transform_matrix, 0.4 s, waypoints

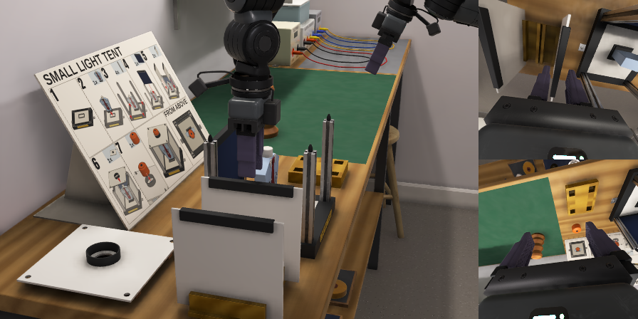R 366 -233 268, 37 1 -93, 0 100 1, 94. L 506 355 214, 0 3 -100, 0 -100 -3, 30. Base. Camera 233 1291 606, 28 -89 -36, -96 -30 -1
right matrix: -0.927 -0.002 0.375 0.366 0.003 1.000 0.012 -0.233 -0.375 0.012 -0.927 0.268; gripper: 0.094
left matrix: 1.000 -0.003 0.003 0.506 -0.003 -1.000 0.029 0.355 0.003 -0.029 -1.000 0.214; gripper: 0.030
base: 0.000 0.000 0.000

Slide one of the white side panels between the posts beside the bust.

right matrix: -0.927 -0.002 0.375 0.366 0.003 1.000 0.012 -0.233 -0.375 0.012 -0.927 0.267
left matrix: 1.000 -0.002 0.002 0.506 -0.002 -1.000 0.029 0.357 0.002 -0.029 -1.000 0.159
